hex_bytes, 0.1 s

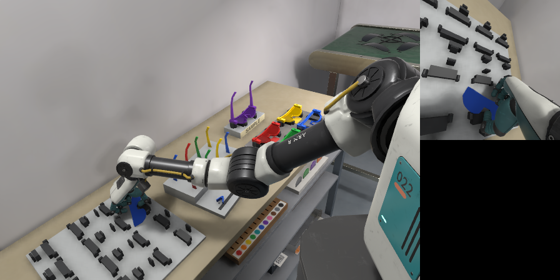R -296 680 644, 14 97 18, -94 19 -30, 20, tips 16 22 107, 17 72 107, 6 43 75, -9 40 66, -22 39 60. Base. Camera 697, -5 56 82, 100 9 0

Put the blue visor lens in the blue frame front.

80080281B800800800C9F800800800800800800800800800800800800800800800800800800
